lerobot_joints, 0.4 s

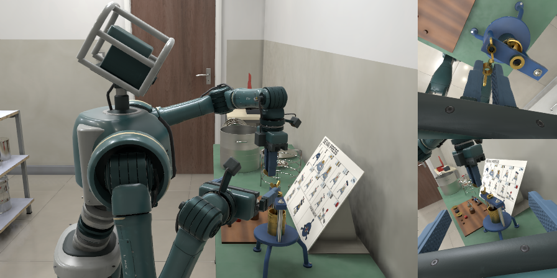R joints 2 22 57 139 -68 93 -21, 301 -278 324, 60 79 -7, 79 -61 -3, 110. L joints 104 10 -85 86 -77 99 84, 433 -20 267, 0 0 -100, 13 -99 0, 14. Torso joints 362. Base. Camera 88 -1098 655, 15 96 -26, 99 -15 0
{"right_j1.pos": 2.3, "right_j2.pos": 22.0, "right_j3.pos": 57.1, "right_j4.pos": 139.5, "right_j5.pos": -67.5, "right_j6.pos": 92.9, "right_j7.pos": -20.9, "right_grip.pos": 100, "left_j1.pos": 103.9, "left_j2.pos": 10.1, "left_j3.pos": -84.5, "left_j4.pos": 85.7, "left_j5.pos": -76.7, "left_j6.pos": 98.9, "left_j7.pos": 84.5, "left_grip.pos": 13, "t1.pos": 362.2, "forward.pos": 0.0, "left.pos": 0.0, "turn_left.pos": 0.0}

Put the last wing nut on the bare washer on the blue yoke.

{"right_j1.pos": 2.3, "right_j2.pos": 22.0, "right_j3.pos": 57.1, "right_j4.pos": 139.5, "right_j5.pos": -67.5, "right_j6.pos": 92.9, "right_j7.pos": -20.9, "right_grip.pos": 100, "left_j1.pos": 105.4, "left_j2.pos": -7.2, "left_j3.pos": -86.5, "left_j4.pos": 70.0, "left_j5.pos": -76.0, "left_j6.pos": 96.7, "left_j7.pos": 107.7, "left_grip.pos": 0, "t1.pos": 362.2, "forward.pos": 0.0, "left.pos": -0.1, "turn_left.pos": 0.0}
